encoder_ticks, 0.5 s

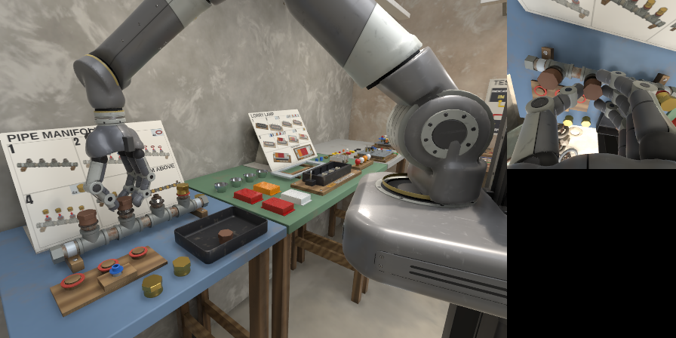R joints -12 38 2 85 -20 67 91, 664 144 965, 0 0 -100, -9 -100 0, 28, tips 0 -25 175, 30 16 175, 0 27 178, -30 16 175. Torso joints 757. Base. Camera 119 510 1199, 45 -85 -27, -89 -47 -1
1913,2481,2071,3015,1824,2809,3084,28,0,-25,175,30,16,175,0,27,178,-30,16,175,757,0,0,2048

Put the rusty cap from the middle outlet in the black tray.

2018,2490,2224,3016,1704,2818,2452,14,0,-14,172,30,17,176,0,16,175,-30,17,176,758,0,0,2048
